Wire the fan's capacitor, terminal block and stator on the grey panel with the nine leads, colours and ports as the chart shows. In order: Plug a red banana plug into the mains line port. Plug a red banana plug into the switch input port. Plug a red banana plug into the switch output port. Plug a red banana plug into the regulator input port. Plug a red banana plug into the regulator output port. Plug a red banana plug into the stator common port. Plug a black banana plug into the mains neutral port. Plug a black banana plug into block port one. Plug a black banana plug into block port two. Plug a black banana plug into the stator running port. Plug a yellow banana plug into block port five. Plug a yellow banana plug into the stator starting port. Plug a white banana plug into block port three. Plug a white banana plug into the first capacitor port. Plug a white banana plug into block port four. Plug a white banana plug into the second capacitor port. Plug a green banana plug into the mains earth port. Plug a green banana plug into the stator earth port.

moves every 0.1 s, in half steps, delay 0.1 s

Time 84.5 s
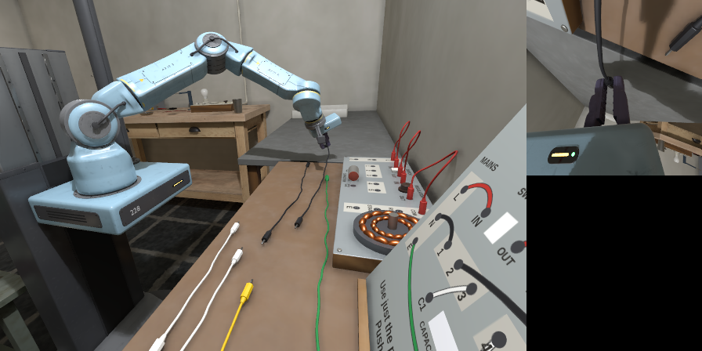C521 R551562476536588529409541490011e461479475

R524488520481480477500
R525488514479480477500
R522486509480478479500
R521488506480478481500
R521490502480478481500
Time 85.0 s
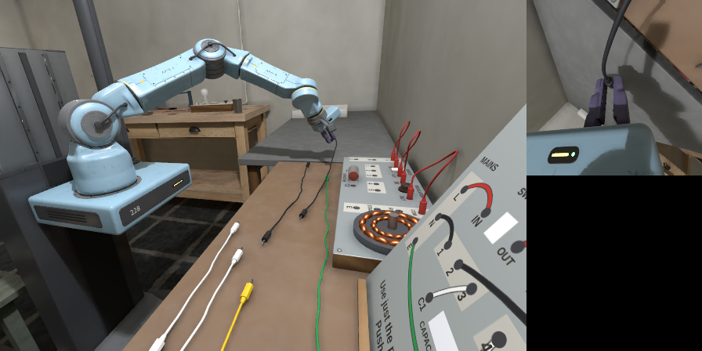C521 R557558480549584522424554464011e458482481

R522488498478478480500
R523488492478478480500e497516512
R520490488477478482500
R519492484476478484500
R520490476476478484500
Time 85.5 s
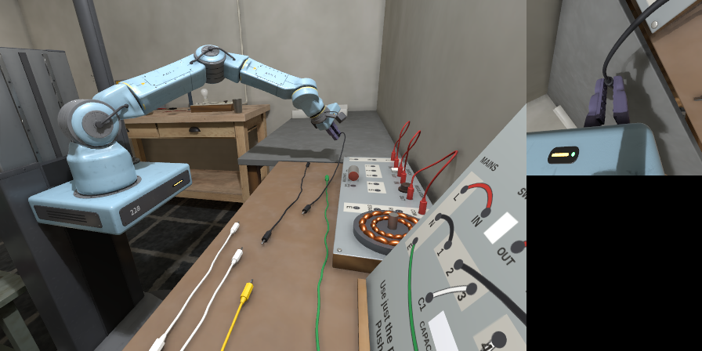C521 R563555478560579516445555437011e457486484

R520492471476480484500
R518492466474480483500
R519492462474480485500
R518492460473480487500
R518492460471482486500e506520502
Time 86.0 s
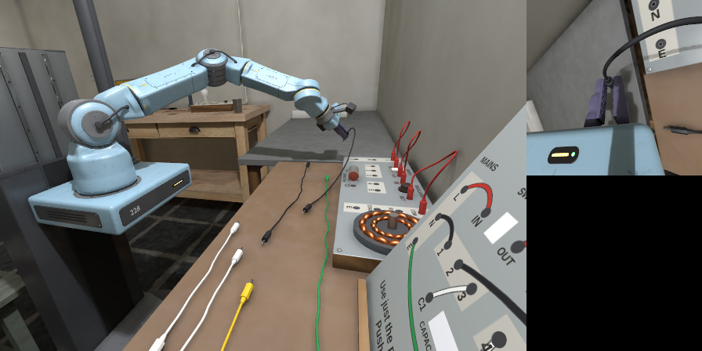C521 R569553470568572511467544416011e459489483

R517494462472482484500e504526506
R517494462472482484500e507526503
R519492458472484484500e508528501
R519492458472486484500e508530501
R519492458470486484500e510536502
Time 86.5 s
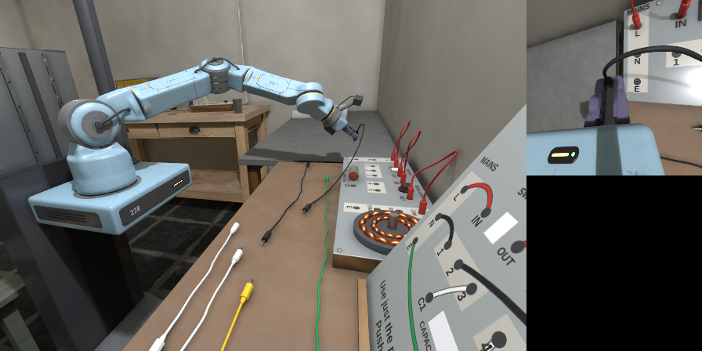C521 R574551459577564505487523404011e461495484

R525496458470486484500e513546499
R530506462472486484500e517558494
R540528475480490490500
R545542490491496494500
R532540495
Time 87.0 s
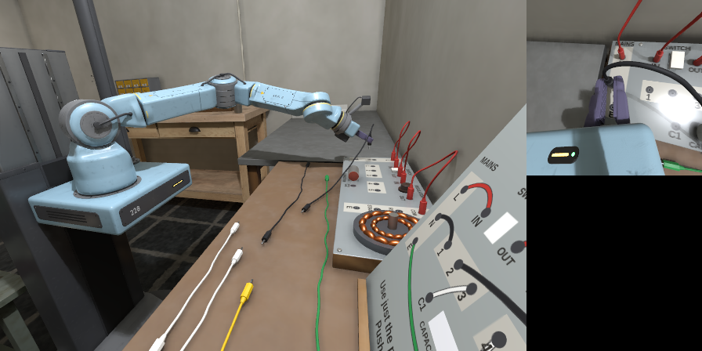C521 R582554450584555500500501400011e465508482

R513528499
R502512501
R500508500
hold
hold
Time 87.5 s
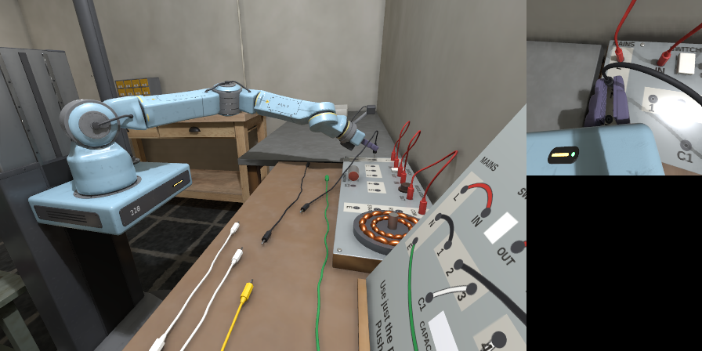C521 R585559449584554500500500400011e469514479

hold
hold
hold
R501506503
R501512503497500501500
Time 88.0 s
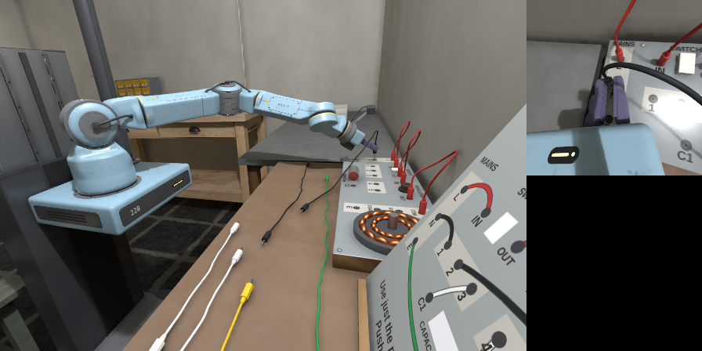C521 R585559449584554500500500400011e469514479

R500514500
R500512500
R500514500
R500514500
R500512500
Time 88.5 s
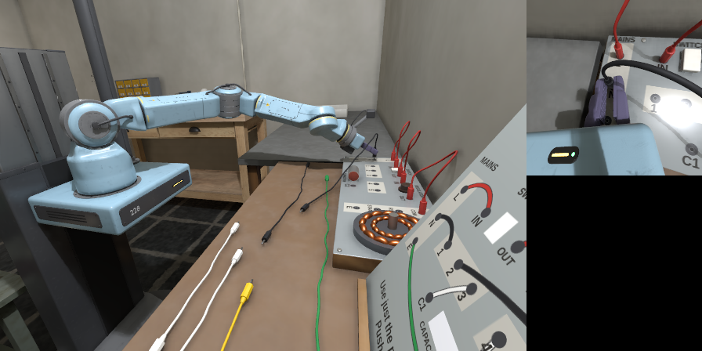C521 R586563449584554499500499400011e469516479

hold
hold
hold
R499510502
R499518502
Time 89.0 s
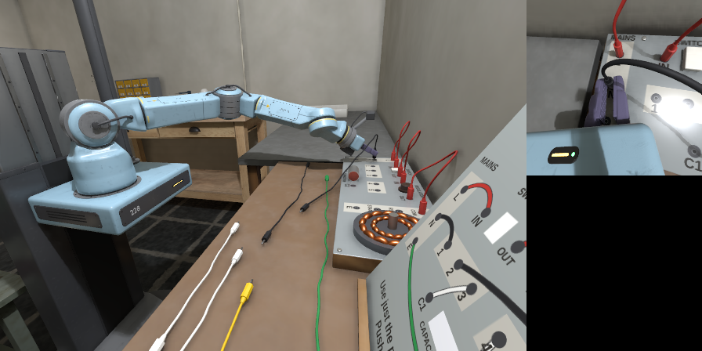C521 R585564449584554499500499400011e469517479

R499524502
R502528501
R502528501
hold
hold
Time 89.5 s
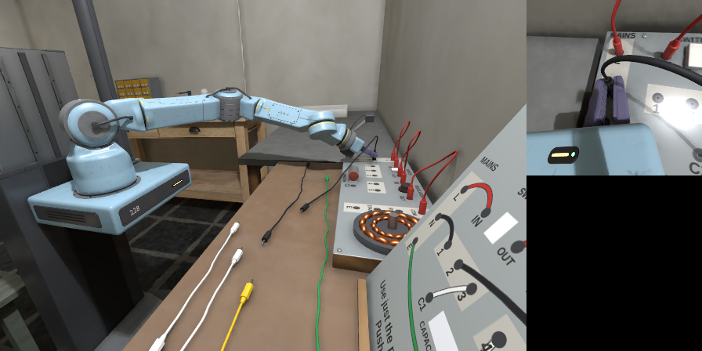C521 R586565449585553499499500400011e469519479

R499512502
R499504502
R499500502
R500498500
hold
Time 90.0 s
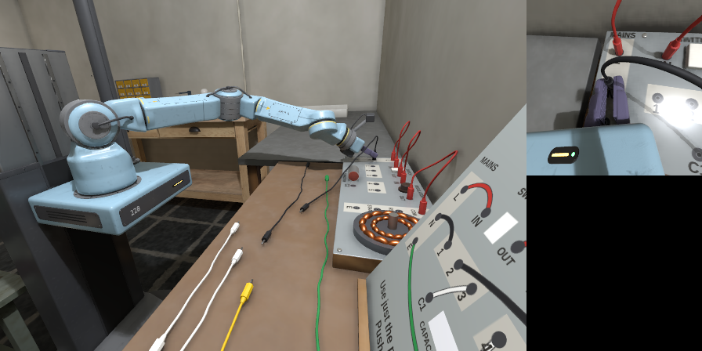C521 R586565450584554499500499400011e469518479

hold
hold
R499498502500500500510
hold
hold
hold
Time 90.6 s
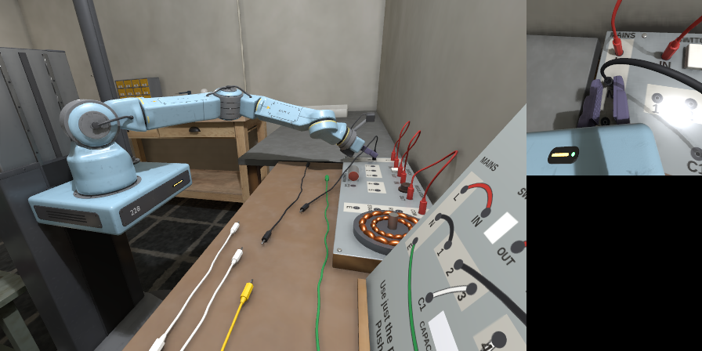C521 R586565449584554499500499400021e469518478

R497496501
R481486499500498500500
R462474498499496504500
R453466499493492512500e477460525
R452466500489488522500
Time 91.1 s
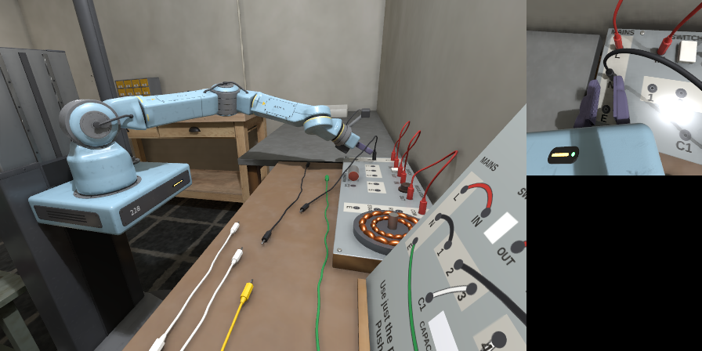C521 R580561449583556501502498400021e466515481

R451466500484486528500
R452466496484486530500
R452472490484484530500
R452480479484484530500
R456490470484484530500
